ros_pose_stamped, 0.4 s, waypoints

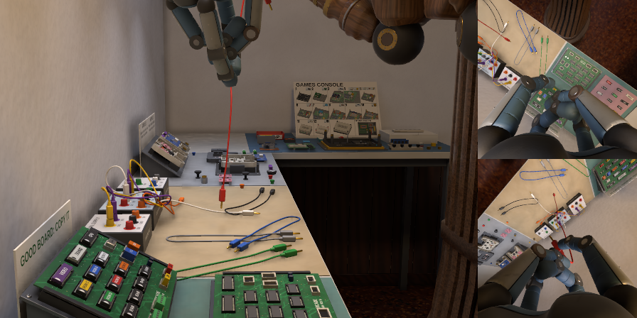R 437 -87 526, 42 3 -91, 90 8 42, 0, tips 0 20 148, 15 0 176, 0 -25 107, -12 0 176. L 542 365 366, -23 -29 -93, -95 25 15, 0, tips 0 -20 148, 20 0 179, 0 24 107, -20 0 179. Base. Camera 581 1174 383, -6 -98 -18, -100 6 0
right_pose: {position: {x: 0.4370, y: -0.0874, z: 0.5262}, orientation: {x: 0.661, y: 0.719, z: 0.159, w: 0.148}}
right_gripper: {position: 0.0000}
right_thumb: {thumb_x: 0.0000, thumb_y: 0.0200, thumb_z: 0.1482}
right_index: {index_x: 0.0145, index_y: 0.0001, index_z: 0.1761}
right_middle: {middle_x: 0.0000, middle_y: -0.0245, middle_z: 0.1069}
right_ring: {ring_x: -0.0120, ring_y: -0.0004, ring_z: 0.1755}
left_pose: {position: {x: 0.5417, y: 0.3650, z: 0.3662}, orientation: {x: 0.609, y: -0.771, z: 0.045, w: 0.183}}
left_gripper: {position: 0.0000}
left_thumb: {thumb_x: 0.0000, thumb_y: -0.0201, thumb_z: 0.1483}
left_index: {index_x: 0.0195, index_y: -0.0004, index_z: 0.1790}
left_middle: {middle_x: 0.0000, middle_y: 0.0242, middle_z: 0.1073}
left_ring: {ring_x: -0.0198, ring_y: 0.0000, ring_z: 0.1789}
base: {forward: 0.0000, left: 0.0000, turn_left: 0.000}

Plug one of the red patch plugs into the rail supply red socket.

right_pose: {position: {x: 0.4370, y: -0.0873, z: 0.5263}, orientation: {x: 0.660, y: 0.719, z: 0.159, w: 0.148}}
right_thumb: {thumb_x: 0.0000, thumb_y: 0.0258, thumb_z: 0.1410}
right_index: {index_x: 0.0036, index_y: 0.0004, index_z: 0.1692}
right_middle: {middle_x: 0.0000, middle_y: -0.0256, middle_z: 0.1130}
right_ring: {ring_x: -0.0011, ring_y: -0.0001, ring_z: 0.1688}
left_pose: {position: {x: 0.5416, y: 0.3651, z: 0.3662}, orientation: {x: 0.609, y: -0.771, z: 0.045, w: 0.183}}
left_thumb: {thumb_x: 0.0000, thumb_y: -0.0261, thumb_z: 0.1432}
left_index: {index_x: 0.0203, index_y: -0.0003, index_z: 0.1791}
left_middle: {middle_x: 0.0000, middle_y: 0.0256, middle_z: 0.1129}
left_ring: {ring_x: -0.0199, ring_y: -0.0003, ring_z: 0.1782}
